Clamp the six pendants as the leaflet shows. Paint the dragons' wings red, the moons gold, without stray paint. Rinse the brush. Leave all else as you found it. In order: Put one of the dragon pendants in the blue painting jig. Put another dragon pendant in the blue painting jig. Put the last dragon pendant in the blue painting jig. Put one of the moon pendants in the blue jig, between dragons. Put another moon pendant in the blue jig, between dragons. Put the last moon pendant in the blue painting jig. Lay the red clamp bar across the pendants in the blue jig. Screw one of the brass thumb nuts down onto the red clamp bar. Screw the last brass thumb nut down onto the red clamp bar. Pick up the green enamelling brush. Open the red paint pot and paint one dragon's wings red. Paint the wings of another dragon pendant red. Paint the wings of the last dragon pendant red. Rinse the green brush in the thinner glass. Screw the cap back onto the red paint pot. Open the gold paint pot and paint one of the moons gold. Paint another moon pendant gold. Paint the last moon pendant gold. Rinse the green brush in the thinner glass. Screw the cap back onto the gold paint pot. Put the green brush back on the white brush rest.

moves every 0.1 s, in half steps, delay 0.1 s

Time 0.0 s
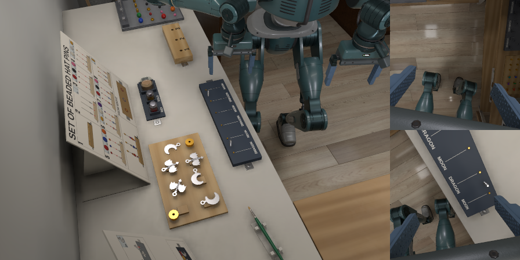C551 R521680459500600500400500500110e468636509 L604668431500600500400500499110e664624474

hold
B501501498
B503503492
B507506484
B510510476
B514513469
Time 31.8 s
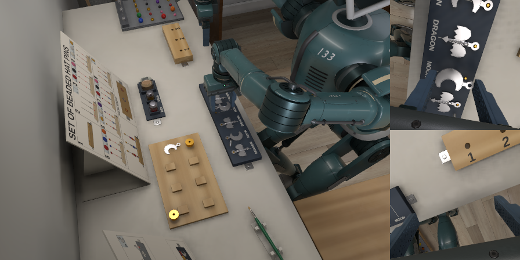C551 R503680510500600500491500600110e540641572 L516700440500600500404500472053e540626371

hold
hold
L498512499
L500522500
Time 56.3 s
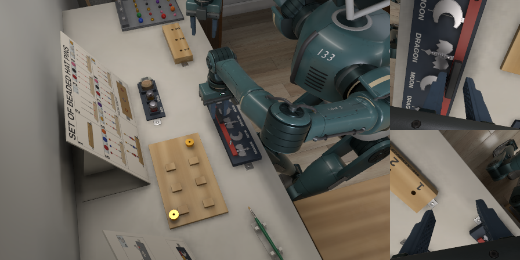C551 R503680510500600500597500477060e542639572 L512698431500600500406500466026e541631363

L459488458500412500504
L455500457500406500500
L453500456500406500500
L453502456500406500500
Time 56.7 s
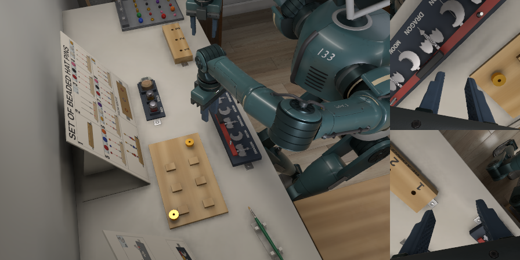C551 R503680509500600500597500477060e542639572 L504692423500600500441500420031e544627361

L455502455500406500504
L455504455500406500500
L460516460500416500500e499498504
L468536469500434500500
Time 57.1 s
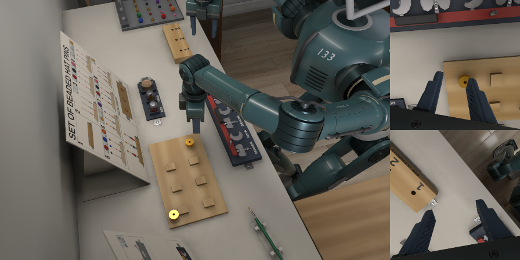C551 R503680510500600500597500477060e542639572 L494693414500600500506500400035e545627360

L479536481499456502500
L490522491
hold
hold
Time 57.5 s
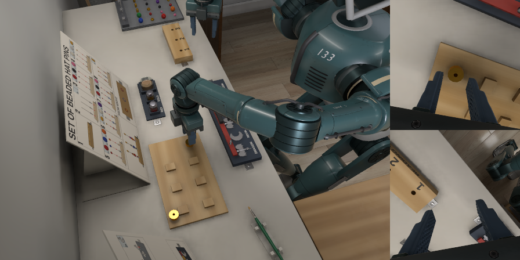C551 R503680509500600500597500477060e542639572 L489699409500600500539500408035e544629360

L500498500500500500500
L500506500500490500500
L503518499500474500500
L503530499500472500500
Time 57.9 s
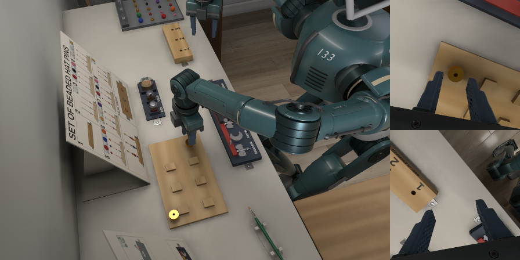C551 R503680510500600500597500477060e542639572 L489700409500600500544500410035e544629360

L501532498500482500500
L500526500
hold
L500504500500500500486
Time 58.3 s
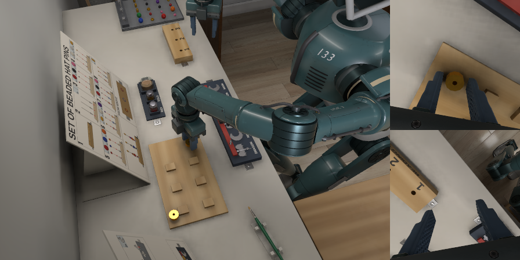C551 R503680510500600500597500477060e542639572 L490706409500600500554500416035e543631360

hold
hold
L500500500
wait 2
L501454504500498500500
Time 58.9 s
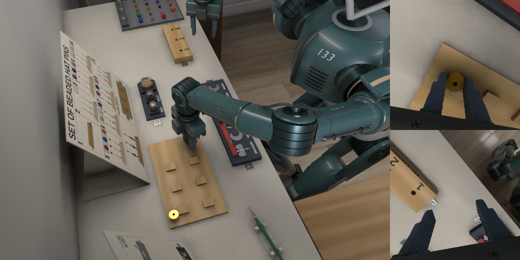C551 R503680510500600500597500477060e542639572 L489706409500600500554500416025e543631360

L505414516500494500500
L516422551500482500500
L526462584500470500500
L533488602500462500500
